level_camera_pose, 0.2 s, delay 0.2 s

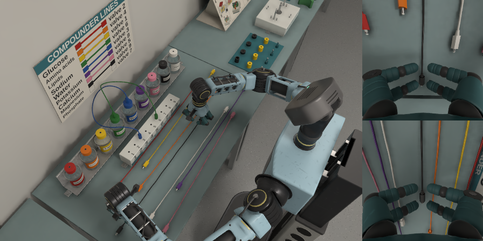R 83 1239 834, -1 100 0, -84 -1 54, 13, tips 19 -15 109, 19 15 109, -19 15 109, -19 -15 109. L -191 1240 401, 0 100 3, 85 1 -53, 14, tips 19 15 109, 19 -15 109, -19 -15 109, -19 15 109. Base. Camera 1281, 1 83 56, 100 -1 0
R521810458499600500416499554013t500500500i500500500m500500500r500500500 L452810350500600503585501447014t500500500i500500500m500500500r500500500 B500500500

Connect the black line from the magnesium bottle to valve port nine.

R521813460500600500415500553013t500500501i500500501 L451813348500600500585500447013t500501501m500501500
